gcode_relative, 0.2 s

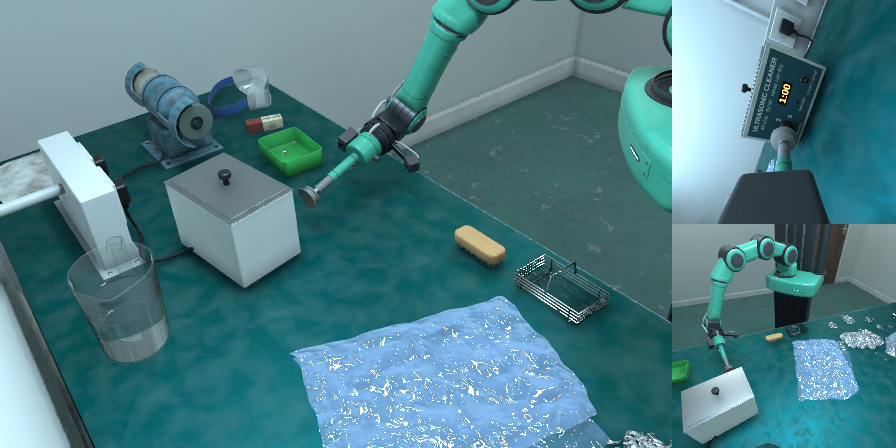R 653 22 71, 57 80 -22, 19 -38 -91, 40. Camera 382 946 704, 19 -79 -59, -98 -18 -8

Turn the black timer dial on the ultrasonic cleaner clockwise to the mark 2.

G91 G1 X15.1 Y18.5 Z-13.1 A0.0 B0.1 C0.2 S40.0
